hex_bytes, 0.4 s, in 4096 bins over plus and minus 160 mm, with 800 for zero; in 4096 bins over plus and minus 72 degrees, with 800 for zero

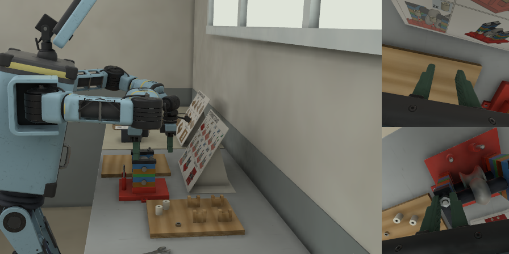R -192 485 1669, 1 100 -1, 3 1 100, 16. L -82 548 2024, 1 100 0, 14 0 -99, 35. Base. Camera 648, 1 22 98, 100 -3 0

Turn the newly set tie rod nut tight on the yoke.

802801804802804DAEEF1800800800800800800AD6800800800
